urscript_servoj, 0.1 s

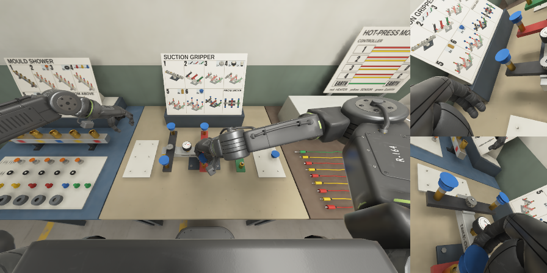R joints 87 34 -105 132 43 -60 67, 384 5 178, 0 0 -100, 71 71 0, 24, tips 13 20 104, 20 57 105, 5 57 105, -9 36 47, -18 35 43. L joints 104 77 -113 104 102 -44 -20, 507 331 221, 0 0 -100, -77 64 0, 40, tips 13 -13 105, 20 -66 106, 5 -66 106, -8 -33 56, -18 -33 50. Torso joints 798. Base. Head 0 52. Camera 129 1 641, 61 0 -79, 0 -100 0
servoj([1.5242, 0.5949, -1.8406, 2.2998, 0.7425, -1.0485, 1.1628]) # right
rq_move(179) # right
set_thumb([0.013, 0.020, 0.104]) # right
set_index([0.020, 0.057, 0.105]) # right
set_middle([0.005, 0.057, 0.105]) # right
set_ring([-0.009, 0.036, 0.047]) # right
set_little([-0.018, 0.035, 0.043]) # right
servoj([1.8143, 1.3354, -1.9783, 1.8075, 1.7888, -0.7662, -0.3423]) # left
rq_move(127) # left
set_thumb([0.013, -0.013, 0.105]) # left
set_index([0.020, -0.066, 0.106]) # left
set_middle([0.005, -0.066, 0.106]) # left
set_ring([-0.008, -0.033, 0.056]) # left
set_little([-0.018, -0.033, 0.050]) # left
set_torso([0.798])
set_base([0.000, 0.000, 0.0000])
set_head([-0.0017, 0.9093])

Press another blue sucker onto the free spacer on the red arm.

servoj([1.5232, 0.5965, -1.8414, 2.2994, 0.7416, -1.0470, 1.1612]) # right
rq_move(226) # right
set_thumb([0.014, 0.034, 0.101]) # right
set_index([0.019, 0.048, 0.103]) # right
set_middle([0.005, 0.049, 0.102]) # right
set_ring([-0.009, 0.035, 0.047]) # right
set_thumb([0.013, -0.012, 0.104]) # left
set_ring([-0.008, -0.034, 0.055]) # left
set_little([-0.017, -0.033, 0.049]) # left
set_head([0.0008, 0.9073])
